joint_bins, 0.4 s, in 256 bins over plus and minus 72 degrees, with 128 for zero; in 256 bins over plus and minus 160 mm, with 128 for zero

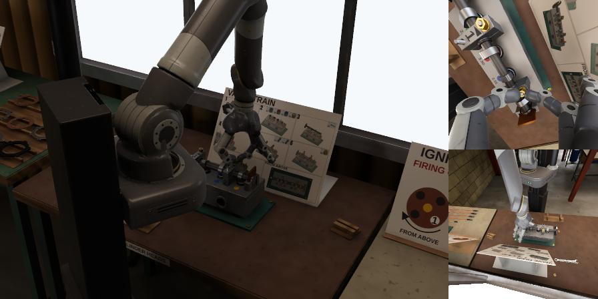R joints -14 42 23 115 -32 38 42, 431 263 157, -11 0 -99, 99 -1 -11, 6, tips 0 -17 158, 30 111 168, 0 12 160, -30 109 169. Torso joints 931. Base. Camera -316 -1042 1078, 41 76 -51, 88 -47 0

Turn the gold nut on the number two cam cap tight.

118 123 113 135 157 112 190 0 128 129 128 128 121 131 128 127 127 128 125 130 129 128 128 128
